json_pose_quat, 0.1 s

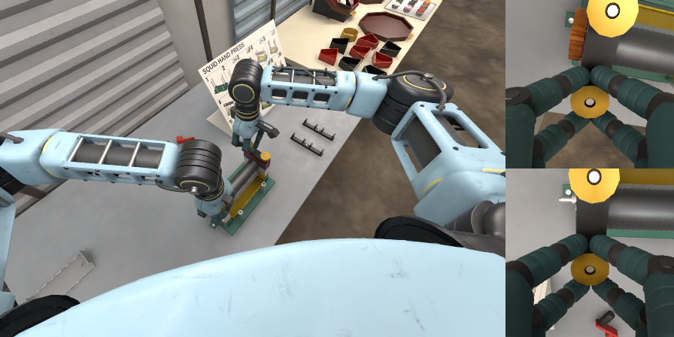R 456 -73 185, 0 0 -100, -67 74 0, 1, tips 19 -9 131, 19 8 130, -19 9 130, -19 -8 130. L 278 40 183, 1 0 -100, 78 -63 0, 0, tips 19 8 130, 19 -8 130, -19 -7 130, -19 8 130. Base. Camera 117 -14 673, 46 -10 -88, -21 -98 0
{"right": {"position": [0.456, -0.073, 0.185], "rotation": [0.001, 0.362, -0.932, 0.001], "gripper": 0.001, "thumb": [0.019, -0.009, 0.131], "index": [0.019, 0.008, 0.130], "middle": [-0.019, 0.009, 0.130], "ring": [-0.019, -0.008, 0.130]}, "left": {"position": [0.278, 0.040, 0.183], "rotation": [0.000, 0.903, 0.430, 0.003], "gripper": 0.000, "thumb": [0.019, 0.008, 0.130], "index": [0.019, -0.008, 0.130], "middle": [-0.019, -0.007, 0.130], "ring": [-0.019, 0.008, 0.130]}, "base": [0.000, 0.000, 0.000]}

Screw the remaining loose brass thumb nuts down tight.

{"right": {"position": [0.456, -0.073, 0.184], "rotation": [0.000, 0.038, -0.999, 0.001]}, "left": {"position": [0.279, 0.040, 0.184], "rotation": [0.001, 0.994, 0.113, 0.003], "thumb": [0.019, 0.005, 0.129], "index": [0.019, -0.004, 0.129], "middle": [-0.019, -0.004, 0.128], "ring": [-0.019, 0.003, 0.128]}}
